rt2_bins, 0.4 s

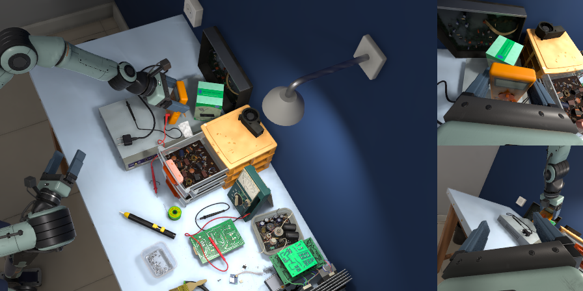R 259 190 103, 39 92 11, 67 -36 65, 94. L 590 347 166, 78 10 -62, 13 -99 1, 76. Camera 426 -664 1654, 15 49 -86, 99 -10 12

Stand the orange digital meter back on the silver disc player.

0 128 128 128 128 128 128 0 128 131 119 129 127 128 77
